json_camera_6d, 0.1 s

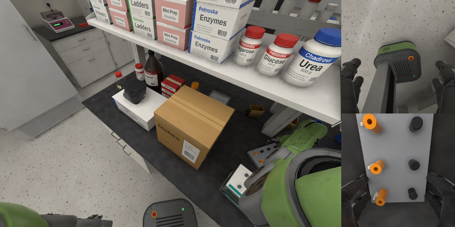R 647 231 796, 0 62 78, -29 -75 59, 94, tips 18 -56 147, 18 54 147, -18 54 147, -18 -56 147. L -441 671 730, 29 62 73, 12 -78 62, 126, tips 18 74 147, 18 -74 147, -18 -74 147, -18 74 147. Base. Head -8 51. Camera 1684, 0 -62 -78
{"right": {"position": [0.647, 0.231, 0.796], "rotation": [-0.957, 0.227, -0.181, -0.290, -0.751, 0.593], "gripper": 0.094, "thumb": [0.018, -0.056, 0.147], "index": [0.018, 0.054, 0.147], "middle": [-0.018, 0.054, 0.147], "ring": [-0.018, -0.056, 0.147]}, "left": {"position": [-0.441, 0.671, 0.730], "rotation": [-0.949, 0.092, 0.301, 0.120, -0.779, 0.616], "gripper": 0.126, "thumb": [0.018, 0.074, 0.147], "index": [0.018, -0.074, 0.147], "middle": [-0.018, -0.074, 0.147], "ring": [-0.018, 0.074, 0.147]}, "base": [0.000, 0.000, 0.000], "head": [-0.141, 0.898]}

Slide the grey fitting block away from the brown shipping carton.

{"right": {"position": [0.669, 0.255, 0.777], "rotation": [-0.969, 0.194, -0.155, -0.248, -0.760, 0.601], "gripper": 0.079, "thumb": [0.018, -0.038, 0.148], "index": [0.018, 0.022, 0.145], "middle": [-0.018, 0.021, 0.144], "ring": [-0.018, -0.021, 0.144]}, "left": {"position": [-0.441, 0.671, 0.730], "rotation": [-0.949, 0.092, 0.301, 0.120, -0.779, 0.616], "gripper": 0.126, "thumb": [0.018, 0.074, 0.147], "index": [0.018, -0.074, 0.147], "middle": [-0.018, -0.074, 0.147], "ring": [-0.018, 0.074, 0.147]}, "base": [0.000, 0.000, 0.000], "head": [-0.141, 0.898]}
